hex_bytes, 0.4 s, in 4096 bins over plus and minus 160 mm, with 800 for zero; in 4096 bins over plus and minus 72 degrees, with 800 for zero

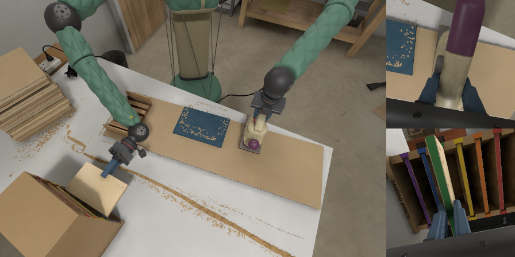R -350 721 213, -47 0 -88, 0 -100 1, 11. L 256 682 438, 0 100 0, 94 0 -35, 34. Base. Camera 1669, -3 87 49, 100 3 0

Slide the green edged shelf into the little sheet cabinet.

8007FD8658077E07FCFFF800800800800800800C72800800800
